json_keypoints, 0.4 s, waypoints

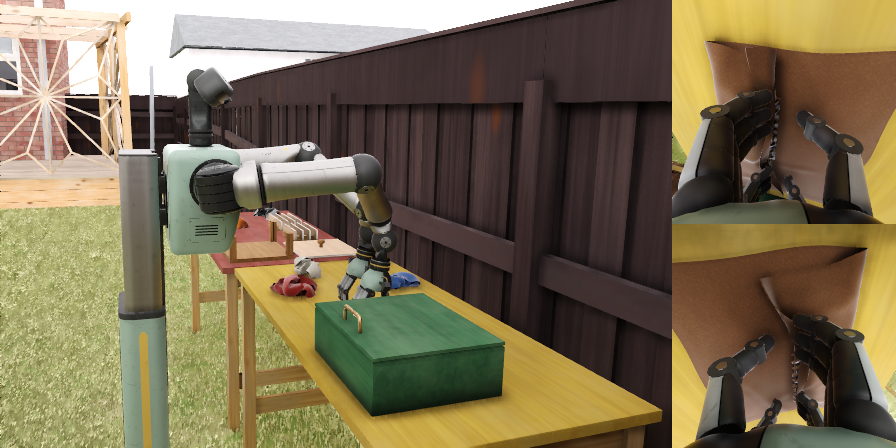R 526 -70 31, -18 0 -98, -98 0 18, 21, tips 0 -20 145, 23 19 146, 0 19 146, -23 19 146. L 527 72 31, -22 1 -98, 98 0 -22, 27, tips 0 24 145, 23 -21 146, 0 -22 147, -23 -22 146. Base. Camera -126 -1734 634, 31 94 -18, 95 -31 1
{"right": {"points": [547.7, -70.0, 149.0, 546.7, -70.4, 27.2, 506.0, -70.3, 34.6], "thumb": [0.0, -19.9, 144.6], "index": [23.0, 18.8, 146.5], "middle": [0.0, 19.1, 146.4], "ring": [-23.0, 19.4, 146.5]}, "left": {"points": [553.9, 71.0, 148.4, 550.4, 71.9, 26.1, 504.2, 71.7, 36.6], "thumb": [0.0, 23.6, 145.0], "index": [23.0, -21.4, 146.5], "middle": [0.0, -21.6, 146.7], "ring": [-23.0, -22.0, 146.4]}, "base": [0.0, 0.0, 0.000]}

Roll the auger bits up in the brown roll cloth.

{"right": {"points": [552.9, -70.2, 147.9, 555.0, -70.5, 26.2, 514.0, -70.5, 32.5], "thumb": [0.0, -19.6, 144.8], "index": [23.0, 18.5, 146.8], "middle": [0.0, 19.0, 146.3], "ring": [-23.0, 19.6, 146.5]}, "left": {"points": [558.8, 71.5, 147.7, 558.5, 72.3, 25.4, 512.1, 72.2, 34.7], "thumb": [0.0, 22.8, 145.0], "index": [23.0, -21.6, 146.1], "middle": [0.0, -21.4, 146.8], "ring": [-23.0, -20.7, 146.2]}, "base": [0.0, -0.1, 0.000]}
